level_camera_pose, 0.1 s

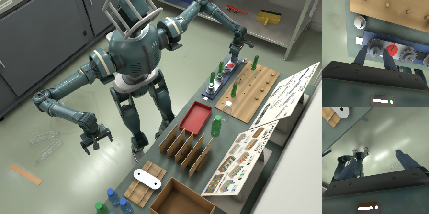R -363 1151 642, 0 100 0, -83 0 -55, 110. L 409 1292 1343, 0 100 1, -59 0 -81, 44. Base. Camera 1350, -5 80 60, 100 6 0
R409788410500600500417500445110 L602823586500600501441500419044 B500500500

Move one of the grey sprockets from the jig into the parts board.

L602823586500600501441500419021
